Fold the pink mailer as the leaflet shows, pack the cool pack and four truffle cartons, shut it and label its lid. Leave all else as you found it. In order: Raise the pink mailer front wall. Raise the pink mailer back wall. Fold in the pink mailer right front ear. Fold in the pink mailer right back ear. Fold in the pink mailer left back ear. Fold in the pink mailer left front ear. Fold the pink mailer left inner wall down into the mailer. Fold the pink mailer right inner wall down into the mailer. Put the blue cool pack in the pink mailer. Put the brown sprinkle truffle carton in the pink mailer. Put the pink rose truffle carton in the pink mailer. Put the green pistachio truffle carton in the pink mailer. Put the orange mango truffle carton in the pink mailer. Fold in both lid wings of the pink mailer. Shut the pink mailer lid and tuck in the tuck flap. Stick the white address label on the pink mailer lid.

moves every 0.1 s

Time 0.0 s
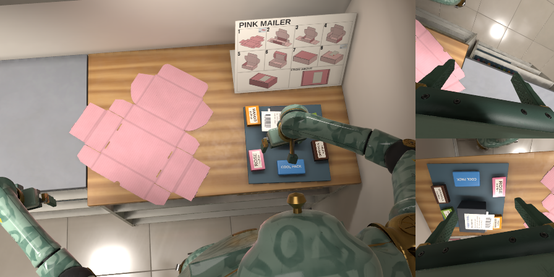C572 R560812347500600500404500473110e616726312 L379791291501600500404501473110e430739241

hold
B500501499
B500505497
L500500500 B499510494
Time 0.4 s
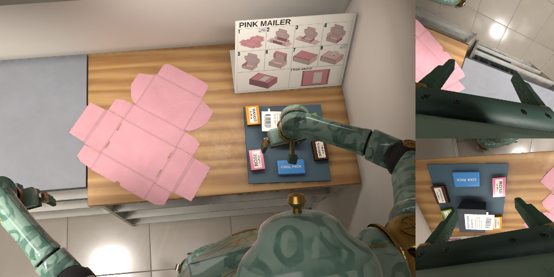C572 R560812347500600500403500474110e615726312 L378791292500600500404500474110e429739241

B499516492
B499521489
B499525486
B499530483
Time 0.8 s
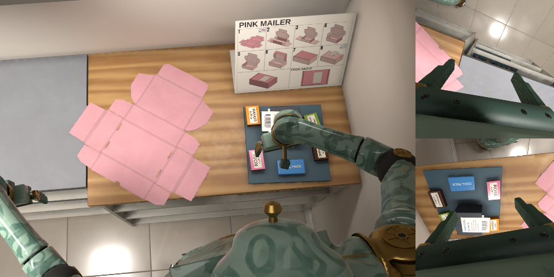C572 R555812343500600500403500477110e610727307 L371791295501600500403501477110e421739242

B499534481
B499538479
B499542477
R499499499 B499544475
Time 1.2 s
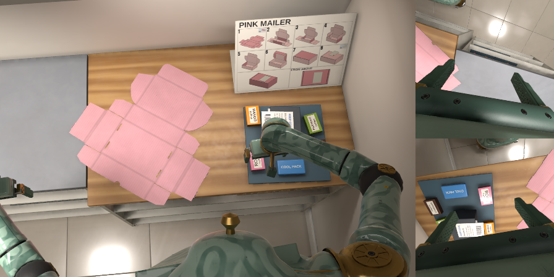C572 R546812337500600500401500484110e599727298 L359791300501600500401500483110e407739244

B499547473
B498549473
B498551472
B499551472
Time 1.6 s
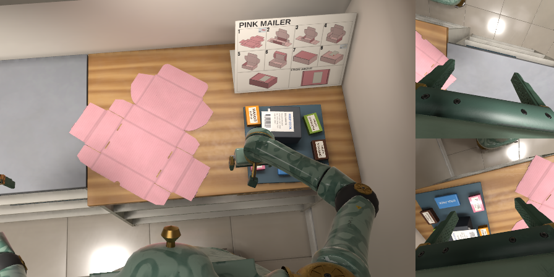C572 R536812330500600500400500490110e584726286 L347791307501600500400501490110e388739248

B499552471
B499551471
B499550472
B498549473
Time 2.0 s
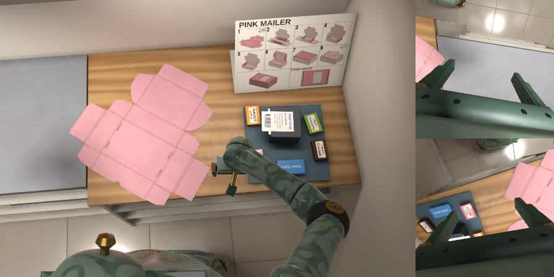C572 R521812323500600500400500500110e567726276 L331791317501600500400501499110e369739254

B498548474
B499545475
B499541477
B499538478
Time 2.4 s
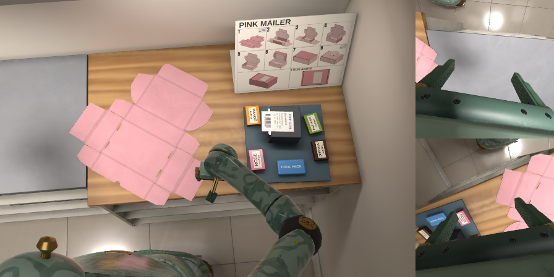C572 R509812319500600500400500507110e552726268 L319791326501600500400501506110e353739261

B499534481
B499530483
B499526486
B499521488
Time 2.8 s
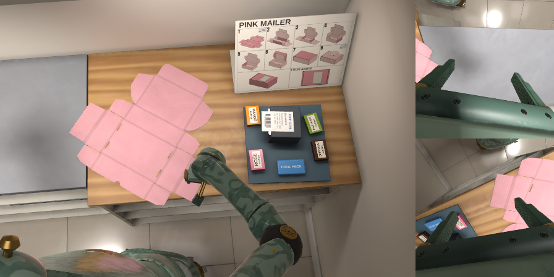C572 R502812316500600500401500512110e541726263 L312791333501600500401501511110e342739266

B499516491
B499510494
B500505497
hold
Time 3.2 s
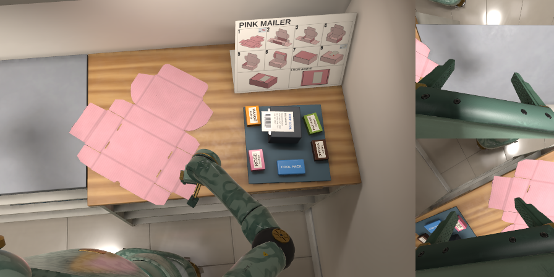C572 R499812315500600500401500513110e537726261 L310791335501600500401501513110e338739268

hold
hold
hold
R499495503499503502500 L508496506499496498500
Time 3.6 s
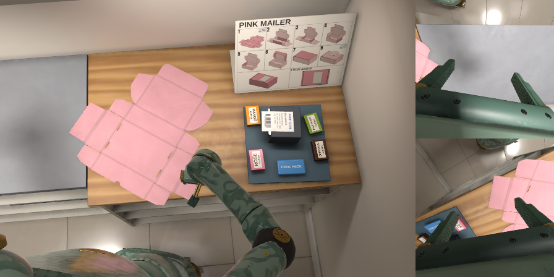C572 R499812315500600500401500513110e537726262 L310791335501600499401501512110e338739268

R499488507498508505492 L520492513497490495491
R498479514495515509500 L534486523494483491500
R497472519493522513487 L544482530492477488488
R496468522492525515500 L550479535490472486500
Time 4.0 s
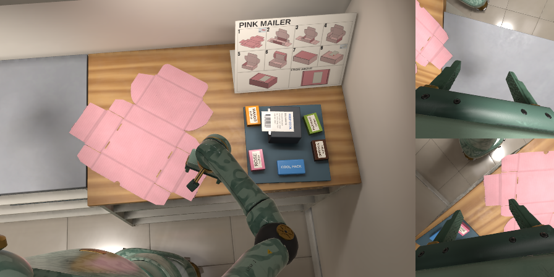C572 R498802322485599495408488538089e538724264 L326785345516598493402515484089e345735281

R496468522492526516487 L551479536489469484488
R495467522492528517500 L551478536489468483500
R495466522491530518488 L551478535489467483487
R496466521491530518500 L551478535489466483500
